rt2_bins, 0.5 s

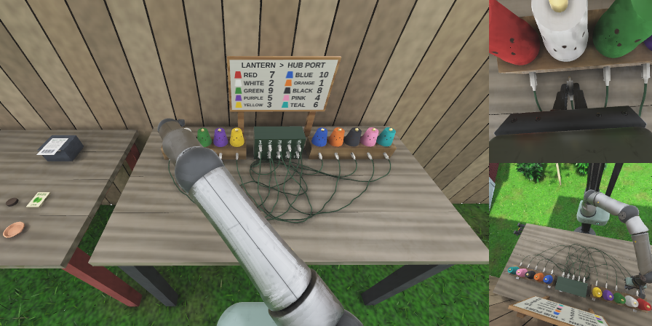R 677 405 51, 34 0 -94, 2 -100 0, 12. Base. Head 0 46. Camera 13 150 703, 70 0 -72, 0 -100 0

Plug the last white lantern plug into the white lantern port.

0 129 128 126 128 128 126 255 128 128 128 128 128
